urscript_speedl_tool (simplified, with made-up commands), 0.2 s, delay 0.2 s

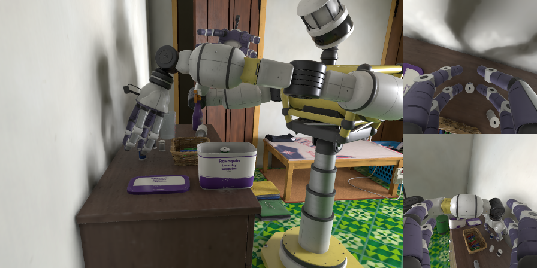R 105 -80 1120, -27 13 -95, -95 -16 25, 202, tips 29 -117 235, 29 116 235, -29 116 235, -29 -116 235. L -245 293 912, -39 91 -15, -36 0 93, 39, tips 29 32 234, 29 -32 234, -29 -33 235, -29 33 235. Camera 1204, 0 26 96, 100 0 0

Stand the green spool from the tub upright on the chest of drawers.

right: speedl(in_tool([0.000, 0.000, 0.000, 0.00, 0.00, 0.00]), a=5)
right: rq_move(0)
right: set_thumb([0.000, 0.000, 0.000])
right: set_index([0.000, 0.000, 0.000])
right: set_middle([0.000, 0.000, 0.000])
right: set_ring([0.000, 0.000, 0.000])
left: speedl(in_tool([0.044, -0.042, -0.176, 0.08, 0.00, -0.20]), a=5)
left: rq_move(205)
left: set_thumb([0.000, 0.000, 0.000])
left: set_index([0.000, 0.000, 0.000])
left: set_middle([0.000, 0.000, 0.000])
left: set_ring([0.000, 0.000, 0.000])
